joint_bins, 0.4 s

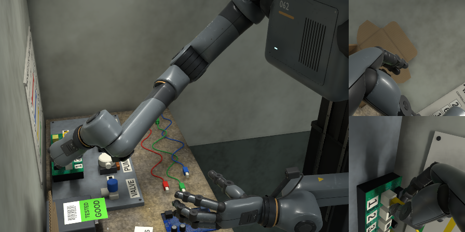R joints 36 22 -49 62 -10 -78 13, 652 -276 90, -8 -85 -53, 93 13 -34, 0, tips 33 34 123, 25 59 124, 6 44 67, -13 40 59. L joints -30 30 -26 119 19 16 84, 447 137 218, 47 -88 8, -88 -47 -4, 96, tips 17 13 122, 29 -106 123, 6 -107 125, -18 -107 121. Torso joints 792. Base. Camera 787 773 788, -36 -80 -49, -92 40 2

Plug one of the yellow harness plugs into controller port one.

129 128 128 127 128 129 128 15 129 121 129 129 134 129 128 128 128 128 128 128 129 128 128 128 128 128 128 255 128 128 128 128 128 128 128 128 128 128 128 128 128 128 128 128
